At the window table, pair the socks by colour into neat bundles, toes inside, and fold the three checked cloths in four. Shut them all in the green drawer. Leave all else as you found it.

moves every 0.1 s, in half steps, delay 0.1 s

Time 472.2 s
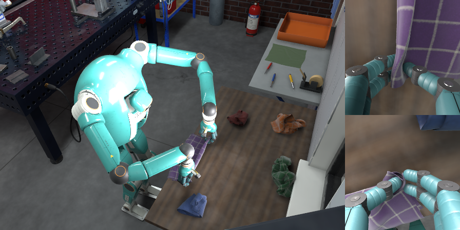C544 R505819457500600500431500428005t500488644i512511646m488511646e436757430 L538819525500600500410500543005t500511644i512489646m488489646e528734593

Rt500495500i500505500m500505500 L505498497t500505500i500495500m500495500
R498500496500502500500i500504500m500503500 L505500497t500503500i500496500m500496500
R497500495t500496500i500504500m500504500 L505500497t500504500i500495500m500495500
R497498495t500496500i500504500m500504500 L505498497i500496500
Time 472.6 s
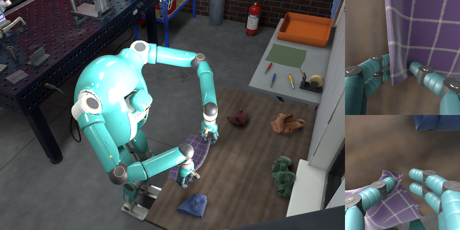C544 R505819457500600500430500428021t500480645i512518647m488518647e436757429 L539819524500600500410500543020t500520646i512482647m488482646e528734593

R496492497t500496500i500504500m500504500 L504492498497500499500t500504500i500496500m500496500
R495484498500496500500 L503484501495502498500
R496470500500490500500 L501474506492506497500
R495458504500486500500 L498466510489508496500i500499500m500499500
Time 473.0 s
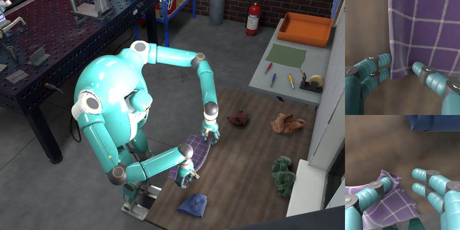C544 R504817456500600500431500428029t500476645i512522647m488522647e435757428 L540817524501600498410502543029t500524646i512478647m488478647e528733594

R496452506500484500500 L497460512488508494500t500501500i500499500m500499500
R495454504500484500500e504472489 L499462512489508496500
R496464502501488502500 L500468509490506498500
R498476501501492502500 L499478507493504499500
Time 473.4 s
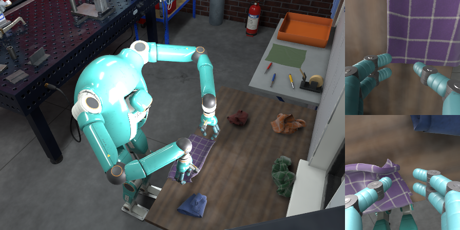C544 R503807457500600500439500421030t500476645i512523647m488523647e435752426 L539809526504599490413508548031t500525646i512476647m488476647e529729602

R498488501500494500500 L499490503497502499500
hold
hold
hold
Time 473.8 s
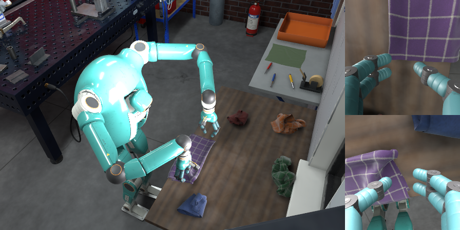C544 R503804457500600500443500418030t500476645i512523647m488523647e435750425 L539806526505599487414511549032t500525646i512476647m488476647e529727605

R506498508500494500500 L493502508496502497500i500499500m500499500
R512498516500484500500i500499500m500499500 L485502516490506494500t500502500i500498500m500498500
R519496526499474498500t500501500 L478502524484510490500
R523494533499466498500 L471502527481514489500t500502500i500498500m500498500e492494562
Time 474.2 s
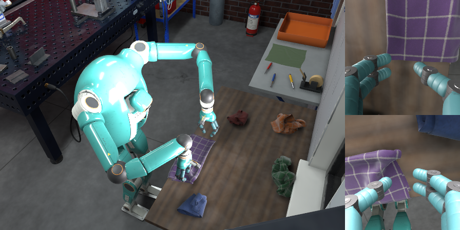C544 R504803458500600500448500415030t500476645i512523647m488523647e437750426 L538806528507598484415514551033t500525646i512476647m488476647e528727609

R525494534499464498500 L467504529479516488500e487496566
R525494534501464497500i500499500m500499500 L467504529479516488500t500502500i500498500m500498500
R525492534500464496500 L469504528479516488500
R525494537499464498500 L467504529479516488500t500502500i500498500m500498500
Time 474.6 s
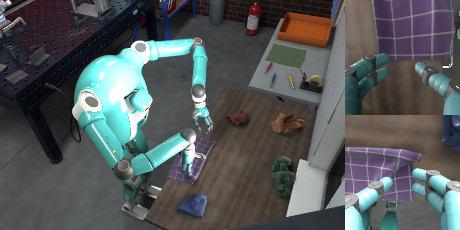C544 R509802466502600500472501404028t500477645i512522647m488522647e443749430 L531806533513594468423530557037t500527646i512474647m488474647e525727623

R525494534499464498500t500501500 L467504529477514489500i500498500
R525494534501462497500i500499500m500499500 L469504528477514489500t500502500i500498500m500498500
R525494534501464497500 L469504528479514488500i500498500m500498500
R526494536499464498500 L471506527480516485500t500502500m500498500
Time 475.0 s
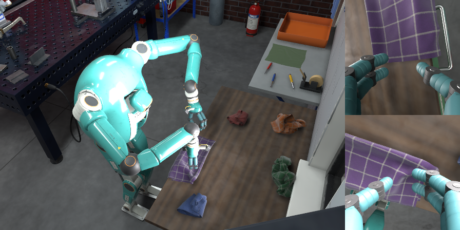C544 R515801473504600501500501400027t500477645i512521647m488521647e449748434 L524807539517586451433546558041t500529646i512471647m488472647e519729637

R529502546499464498500 L475514517481514485500
R534508557499464498500 L482522504484510485500
R538512560498464501500 L487526500486508485500
R538514561498462501500e547490555 L488528497487510482500t500501500i500499500m500499500e467562525
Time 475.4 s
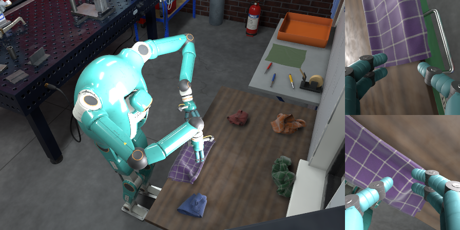C544 R521801484504600502527501404026t500478645i512521647m488521647e456747441 L518809542520576438445561557044t500531646i512470647m488470647e513734646

R539514563498462501500 L488528494487510482500e447590532
R539514563498464501500 L488528494488508484500i500499500e424608536
R537514562498464501500t500501500 L489530496488508484500e410610534
R538510561498464501500 L490528498487508482500t500501500i500499500m500499500e406598525
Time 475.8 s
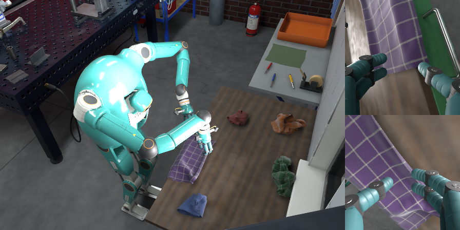C544 R529805497502600501553500415026t500478645i512521647m488520647e466745455 L516815541524567430458572555046t500532646i512470647m488469647e502752652

R537516562498464501500 L488532499487506482500e409584517
R538514564498464501500 L490530498487506482500e416570510
R538514564498464501500 L489530496487508482500e424558503
R536516560498466501500 L489528496488508484500i500499500e437546499
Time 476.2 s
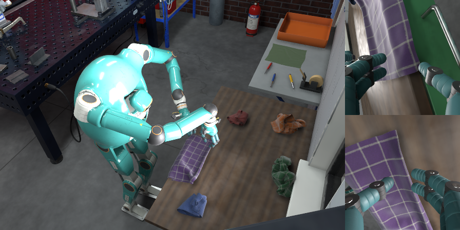C544 R538807511501600501574500433025t500478645i512521647m488520647e474743472 L513821540529557423472582550047t500533646i512469647m488469647e483770656

R532510549500472500500 L492522497490506485500e454530498
R521508534500480500500 L493516499493504490500e470520497
R513502518499488498500 L495508498497502493500e484510499
L497506499499500498500e495504498
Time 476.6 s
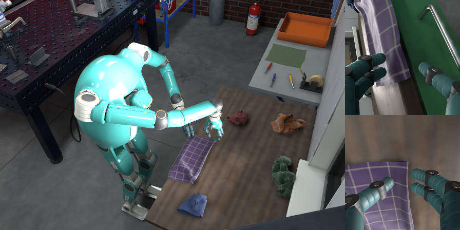C544 R544809522500600500587500450025t500478645i512521647m488520647e477740491 L512826540530547417483588544047t500533646i512468647m488469647e473777656

hold
hold
hold
hold
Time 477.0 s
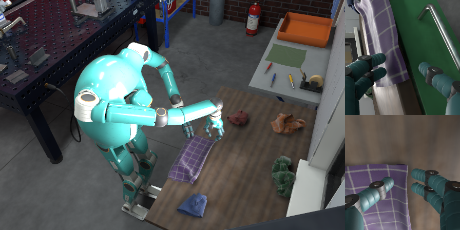C544 R544810523500600500588500452025t500478645i512521647m488520647e477740493 L511827540531547417484588544047t500533646i512468647m488469647e472778656

L498500501495502498500
L498504505488504497500t500499500i500501500m500501500
L498508510480506496500i500502500
L499508512475506494500i500501500
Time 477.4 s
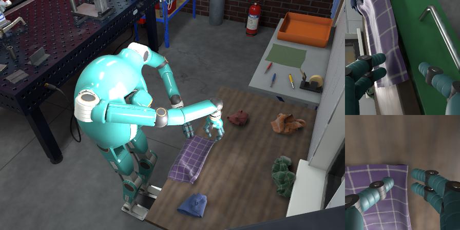C544 R544810523500600500588500452025t500478645i512521647m488520647e477740493 L511827540530543415486590540047t500533646i512468647m488469647e471777656

L497510512474508492500t500495499i500504499m500504499
L496510511474508492500t500497500i500503500m500503500
L499508512472506493500t500494499i500505499m500505499
L499508512472506493500t500499500i500502500m500502500
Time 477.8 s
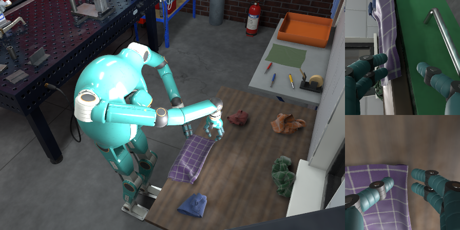C544 R544810523500600500588500452025t500478645i512521647m488520647e477740493 L510828542527525407492597523041t500529645i512471646m488471646e470778657

L496510511474508492500t500496499i500503499m500503499
L498510510474508492500t500501500i500499500m500499500
L496510511472508493500t500497500i500502500m500502500
L498508510474506492500t500500501i500501501m500501501e516518472
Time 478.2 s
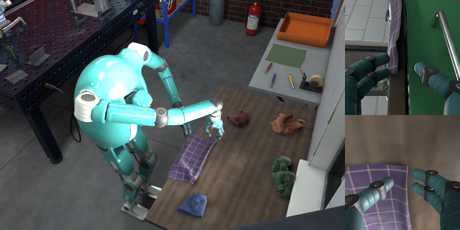C544 R544810523500600500588500452025t500478645i512521647m488520647e477740493 L509830545522504403498600504035t500526645i512474646m488474646e471781653

L497506508480504494500t500496500i500503500m500502500e515514475
L499504507485504496500t500501500i500501500m500501500
Lt500501500
hold
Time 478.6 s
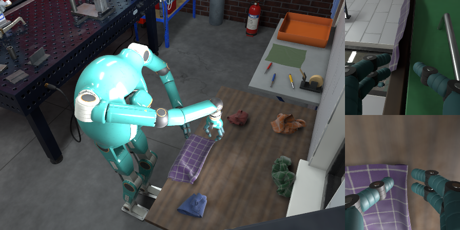C544 R544810522500600500587500452025t500478645i512521647m488520647e477740492 L509831547518487402503599487032t500524645i512475646m488475646e473784648

hold
hold
L503498496503498501500t500501500i500499500m500499500
L503492492508496503500t500502500i500497500m500498500
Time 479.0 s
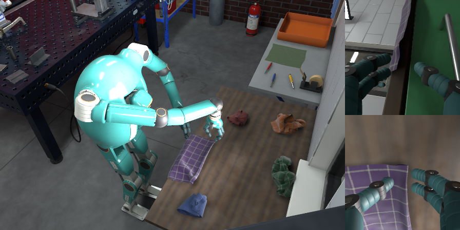C544 R544810523500600500588500452025t500478645i512521647m488520647e477740493 L509831547518487402502599487034t500526645i512475646m488475646e473784648

L505488487514494502500
L505484482517494503500t500503500i500497500m500497500
L506482480520492504500
L506482480520492504500
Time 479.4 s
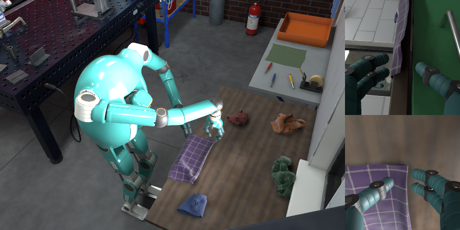C544 R544810523500600500588500452025t500478645i512521647m488520647e477740493 L510828543522498403501600498039t500529645i512472646m488473646e473782651

L505484482513494505500
L507486481508498503500
L507490481
L507492481t500497500i500503500m500503500
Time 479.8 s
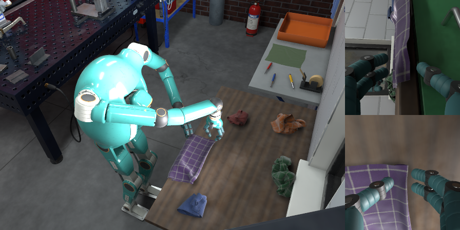C544 R544810523500600500587500452025t500478645i512521647m488520647e477740493 L511825539525507404498600507041t500530645i512472646m488472646e472780653

L505492487t500494499i500504500m500504500
L502490495t500497500i500503500m500503500
L502490499t500497500i500502500m500502500
L502488499t500489497i500507498m500507498
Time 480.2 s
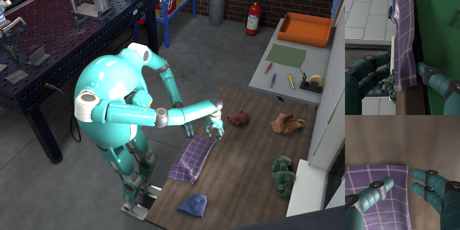C544 R544810523500600500588500452025t500478645i512521647m488520647e477740493 L512824537525507404498600507036t500528646i512475646m488475646e473781652

L502488499t500480494i500512497m500512497
L502486499t500477492i500513496m500513496
L502484499t500475491i500511497m500510497
Lt500473489i500507497m500507497
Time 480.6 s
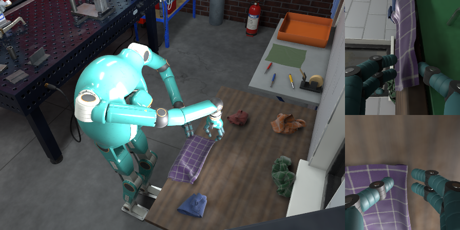C544 R545810522500600500587500452025t500478645i512521647m488520647e477740492 L512823537525509404497600508026t500529646i512486643m488486643e473780653

L502482499t500472489
Li500502499m500502499
L500482500m500501500
hold
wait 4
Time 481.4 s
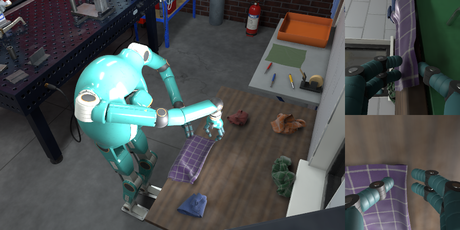C544 R545810522500600500588500452025t500478645i512521647m488520647e477740492 L512823537526509404497600509021t500529646i512492641m488491641e473780653

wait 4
L500484500t500478493i500496502m500496502
L500486500t500480493i500494502m500494502
L498490501t500484495i500493503m500493503
L496494502t500492498i500489503m500489503
L496498502t500497499i500488503m500488503
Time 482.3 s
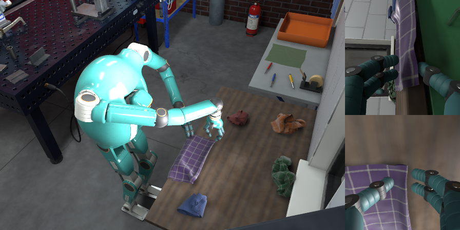C544 R544810522500600500588500452025t500478645i512521647m488520647e477740493 L512823537526508404498600508027t500529646i512486644m488486644e473780653

L495502503t500499499i500489502m500489502
L495504503t500498499
L496506502i500496501
Lt500499500
